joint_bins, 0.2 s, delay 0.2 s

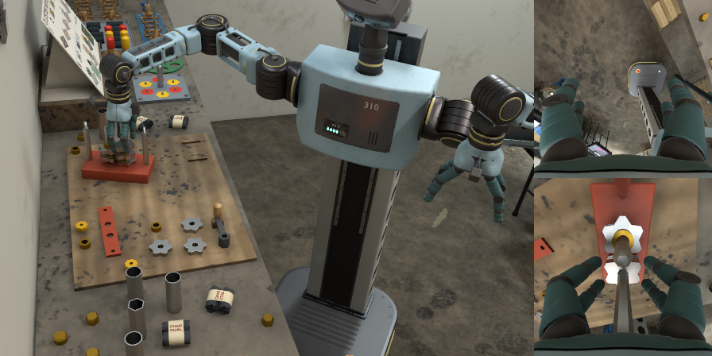R joints 83 123 -89 101 -87 84 -43, 213 -622 122, 0 0 -100, -93 -35 0, 54, tips 19 -35 131, 19 35 131, -19 35 131, -19 -35 131. L joints 139 66 -104 108 -61 112 -44, 376 293 364, 0 0 -100, 0 -100 0, 112, tips 19 66 131, 19 -66 131, -19 -66 131, -19 66 131. Torso joints 639. Base. Camera 1368 267 1051, -75 -29 -59, -40 91 6

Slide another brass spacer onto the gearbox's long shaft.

125 127 155 126 134 152 129 68 128 134 128 128 123 128 128 123 128 128 133 128 128 128 128 128 128 128 128 255 128 128 128 128 128 128 128 128 128 128 128 128 128 128 128 128
